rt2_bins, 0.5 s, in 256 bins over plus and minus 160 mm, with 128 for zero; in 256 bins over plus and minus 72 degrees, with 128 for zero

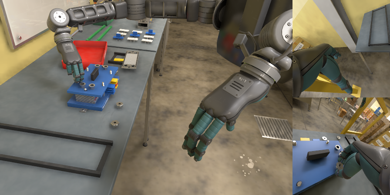R 596 -356 92, 0 1 -100, 0 100 1, 25, tips 15 25 124, 24 66 125, 7 65 125, -11 43 56. L 496 235 229, 0 0 -100, -100 0 0, 96, tips 15 12 123, 21 -106 124, 4 -106 125, -12 -107 122. Base. Camera 792 433 533, -46 -69 -56, -85 53 5

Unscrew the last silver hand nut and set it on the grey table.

0 127 128 126 128 129 48 170 128 125 128 128 131 128 128 132 128 128 128 130 128 128 128 128 128 128 0 128 128 128 128 128 128 128 128 128 128 128 128 128 128 128
